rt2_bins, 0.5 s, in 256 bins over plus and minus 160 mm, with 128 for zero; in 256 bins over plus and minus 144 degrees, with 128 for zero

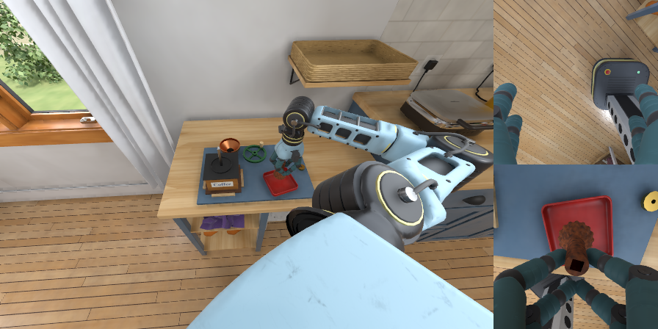R 276 -420 906, 0 1 -100, -55 -83 -1, 14, tips 18 -14 131, 19 16 131, -19 5 130, -19 -5 130. L 327 373 1045, 0 0 -100, 0 -100 0, 112, tips 19 66 131, 19 -66 131, -19 -66 131, -19 66 131. Base. Head -46 50. Camera 105 -56 1378, 45 -46 -76, -72 -70 0

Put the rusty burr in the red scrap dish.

0 127 127 126 128 128 128 254 128 128 128 128 128 128 128 128 128 128 128 128 128 128 128 128 128 128 0 128 128 128 128 128 128 128 128 128 128 128 128 128 128 128 128 128
